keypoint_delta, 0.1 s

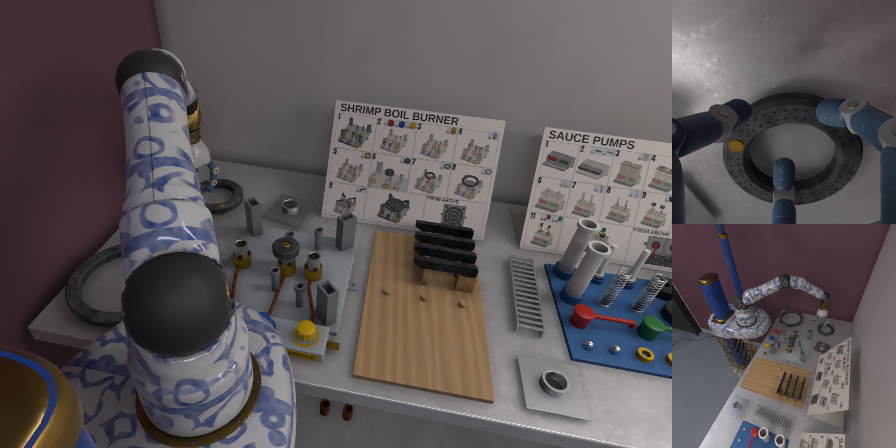R -314 638 899, 0 100 0, -34 0 94, 53, tips 0 -34 146, 30 17 146, -30 17 147. Base. Camera 701, 4 62 78, 100 -6 0

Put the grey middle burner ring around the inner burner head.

R511495519481501492522501509t500500500i500500500m500500500 B500500500
